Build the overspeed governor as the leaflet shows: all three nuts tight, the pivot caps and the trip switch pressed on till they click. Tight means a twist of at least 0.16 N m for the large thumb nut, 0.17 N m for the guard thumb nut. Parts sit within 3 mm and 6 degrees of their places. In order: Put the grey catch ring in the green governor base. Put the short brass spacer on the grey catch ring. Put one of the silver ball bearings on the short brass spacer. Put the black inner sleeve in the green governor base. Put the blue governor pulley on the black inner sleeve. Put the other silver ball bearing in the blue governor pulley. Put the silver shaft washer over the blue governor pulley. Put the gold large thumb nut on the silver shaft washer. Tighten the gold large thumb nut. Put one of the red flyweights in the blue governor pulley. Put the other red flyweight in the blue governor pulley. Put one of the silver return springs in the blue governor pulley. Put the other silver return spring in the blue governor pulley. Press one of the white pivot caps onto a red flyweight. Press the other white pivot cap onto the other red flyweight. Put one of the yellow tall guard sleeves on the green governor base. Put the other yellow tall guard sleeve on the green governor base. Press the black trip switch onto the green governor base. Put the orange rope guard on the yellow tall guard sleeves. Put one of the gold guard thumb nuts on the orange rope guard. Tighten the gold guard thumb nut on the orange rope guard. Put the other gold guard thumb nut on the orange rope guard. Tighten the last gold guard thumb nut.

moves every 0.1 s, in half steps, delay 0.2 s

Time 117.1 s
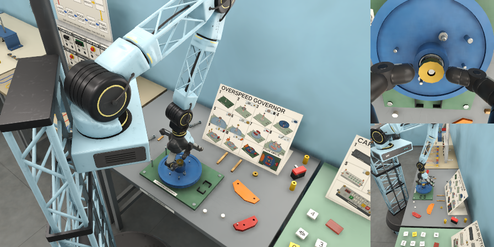C541 R494764489500600500560500580040t500466658i530621660m500528660r470619662e524586513

Rr500503497
Ri500503497
hold
hold
Rt500504500m500497500r500509492
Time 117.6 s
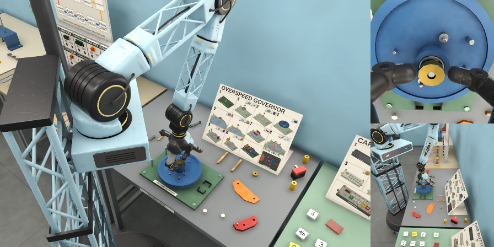C541 R494765489500600500560500580040t500467658i530625657m500530660r470616665e524588514

Rt500506500m500495500
Rm500495500
Rt500504500m500495500
Rt500498500m500495500
Rm500495500
Rt500503498i500497502m500493497r500503497
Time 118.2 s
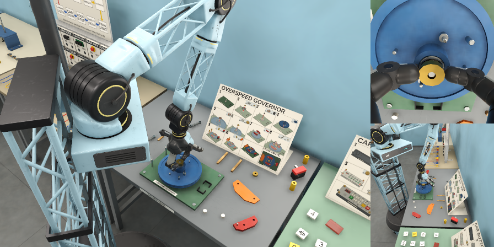C541 R493765489500600500560500580030t500472658i530625657m500525660r470620661e524588514

Rt500509496i500493506m500486493r500499500
Rt500513494i500493506m500481489r500496503
Ri500492506r500494504
Rt500513495i500492506m500480490r500496503
Ri500492506r500498502
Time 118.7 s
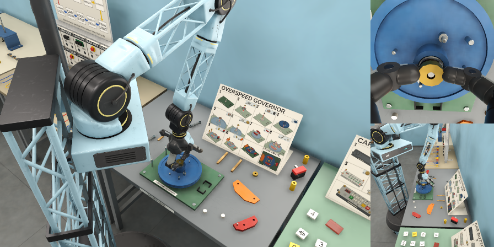C541 R494766489500600500560500580026t500473657i530621660m500522659r470617664e524588514

Ri500492505
Ri500492505m500479490r500500499
Ri500492505r500499500
R500500500500504500500i500492505r500496502
R501500498500526500500i500492504r500493504
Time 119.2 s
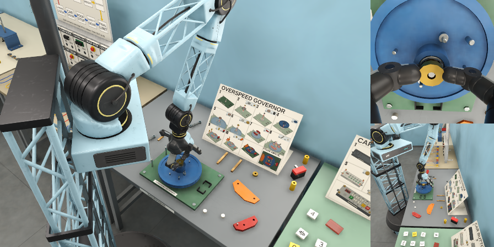C541 R494766489500600500560500580025t500474657i530607670m500522659r470608670e524588514

R501500498500550500500
R501500498500570500500i500496502r500494503
R501500498502578501500i500497501r500496502
R501500498502586501500r500496502
R501500498502594501500
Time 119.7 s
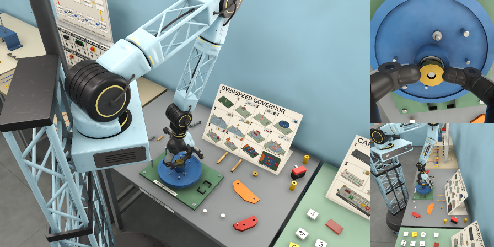C541 R494766489500600500581500559025t500474657i530597675m500522660r470601674e529588509

R499502497500600500500
R499502497502602501500
R499502497502600501500r500498500
R499502497502598501500
R499502497500592500500r500498501
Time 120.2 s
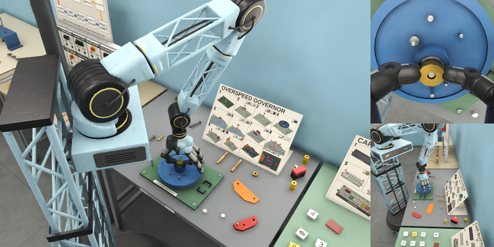C541 R494766489500600500598500480025t500474657i530595676m500522660r470597675e545593491

R496502498502584501500
R496502498502576501500
R498502499503566499500
R500502500500542500500
hold
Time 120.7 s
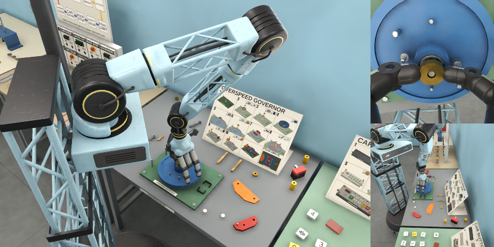C541 R494765488500600500557500418026t500473658i530595676m500523660r470595676e558602469

hold
hold
R507502503501520498500
R507502503501540498500
R509502504500550500500
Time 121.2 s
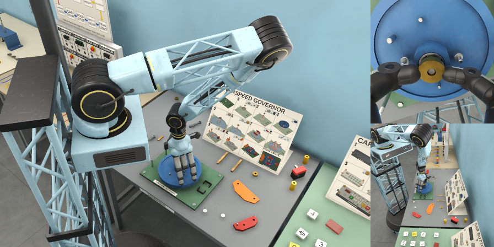C541 R493765488500600500541500409025t500473658i530595676m500522660r470595677e560606463

R512502503502548501500
R514502504500532500500
hold
R507502503501502498500
hold
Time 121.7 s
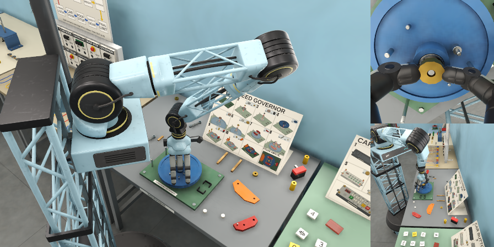C541 R493765488500600500508500400025t500473658i530595676m500521660r470595677e564612453

hold
hold
Rt500507497m500489495
Rt500499500m500499500
Rm500499500
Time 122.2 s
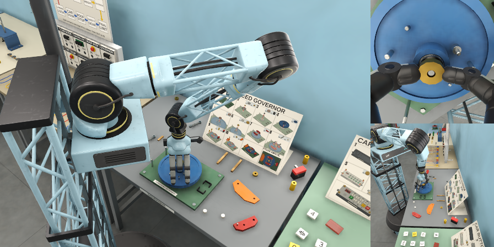C541 R493765489500600500507500400025t500473658i530595676m500522660r470595677e564612453

Rt500499500m500499500
R504502502t500499500m500500499
Rt500499500
Rt500495500i500502499m500504499r500502499
Rt500493500i500515492m500508500r500516491
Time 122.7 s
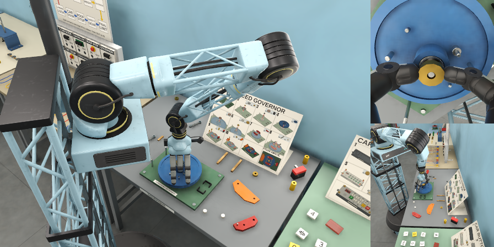C541 R494766489500600500506500400029t500471658i530595676m500524660r470595677e564612453

Rt500495500i500520489m500509500r500520488
Rt500498500i500520488m500504500r500520487
Rt500501500i500516489r500515489
Ri500510492r500511492
Ri500506495m500499500
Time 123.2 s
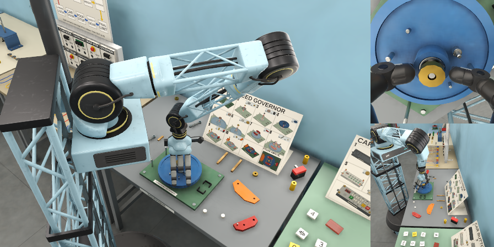C541 R494766489500600500507500400043t500466658i530616664m500532660r470615664e564612453

Ri500503497r500503497
Ri500502498r500501499
hold
hold
R497482501t500496500m500503500
R489466506499498502500t500493505m500507505
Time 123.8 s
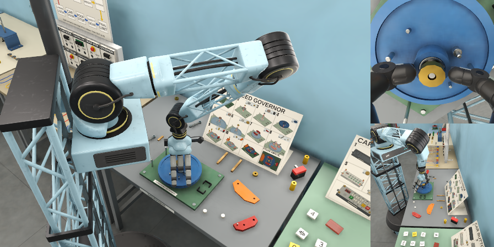C541 R494766489500600500507500400040t500467658i530624657m500531660r470624657e564612453

R464464521499492502500t500490510m500510510
R437476538497486501500t500490514m500511515
R421490554497480501500t500490513m500510513e475520596
R416498565497476501500t500490509m500510508
R418504571497476501500t500489504m500510503
